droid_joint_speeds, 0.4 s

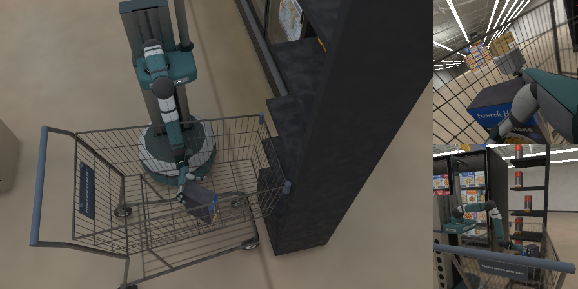R joints -4 73 97 -67 76, 717 81 745, 70 63 -32, 68 -73 5, 96, tips 15 -36 107, 22 132 105, 4 131 108. Torso joints 587. Camera 1494 83 2229, -57 8 -82, 20 98 -5

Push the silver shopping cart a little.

[0.02, -0.22, 0.18, 0.04, -0.02, 0.00, 0.000, 0.000, 0.000, 0.000, 0.000, 0.000, 0.000, -0.002, -0.001, 0.000]
